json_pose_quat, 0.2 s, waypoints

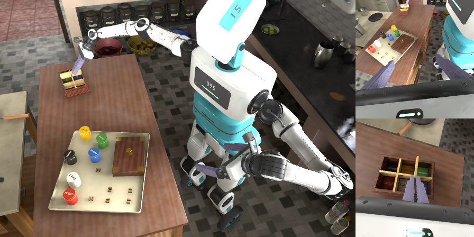R 426 -809 73, 60 -13 -79, -21 -98 0, 5. L 340 235 337, 3 -76 -65, -100 -3 0, 128. Base. Camera 819 601 1164, -44 -52 -74, -79 62 3
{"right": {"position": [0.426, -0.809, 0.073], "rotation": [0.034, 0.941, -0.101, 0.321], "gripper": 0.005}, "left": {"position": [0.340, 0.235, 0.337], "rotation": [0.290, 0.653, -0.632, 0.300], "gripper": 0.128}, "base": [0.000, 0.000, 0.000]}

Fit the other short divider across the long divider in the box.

{"right": {"position": [0.426, -0.808, 0.060], "rotation": [0.034, 0.943, -0.101, 0.315], "gripper": 0.000}, "left": {"position": [0.340, 0.234, 0.337]}}
